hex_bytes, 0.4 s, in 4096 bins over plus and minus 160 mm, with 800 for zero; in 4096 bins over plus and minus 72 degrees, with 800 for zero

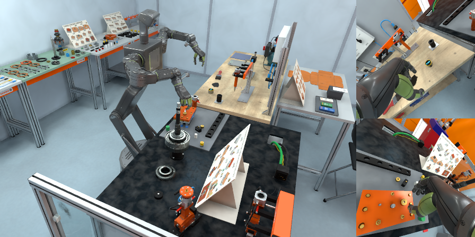R 69 827 1449, -1 100 0, 64 1 -76, 37, tips 16 21 124, 24 72 125, 6 72 125, -10 40 66, -22 39 60. L 200 767 2071, 0 100 0, -84 0 54, 34, tips 15 -13 124, 15 -80 125, 6 -43 74, -10 -40 66, -21 -39 60. Base. Camera 1834, 2 54 84, 100 -3 0

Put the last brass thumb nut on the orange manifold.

A38BA491B7FF7FD7F19DC8008008008008008008008008008008008008008008007FE7FC802800800800A5D800800800800800800800800800800800800800800800800800800
